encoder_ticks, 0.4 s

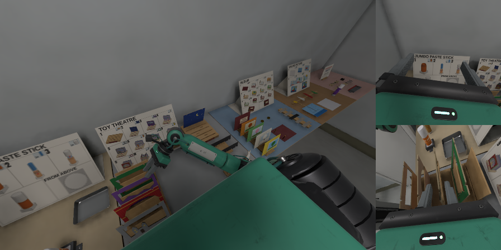R joints 19 24 -34 117 -104 81 -29, 423 -2 177, -15 79 -59, 97 -1 -26, 29. L joints 13 36 49 132 -116 91 -8, 468 518 482, 95 -11 -29, -13 -99 -5, 110. Torso joints 737. Base. Head -30 46. Camera 124 -39 730, 60 -35 -72, -50 -86 0
2262,2321,1662,3382,860,2972,1713,29,2193,2460,2608,3547,731,3081,1952,110,737,0,0,2048,1704,2569

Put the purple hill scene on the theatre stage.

2267,2304,1649,3376,843,2967,1721,29,2193,2460,2608,3548,732,3081,1952,110,737,0,0,2048,1705,2569
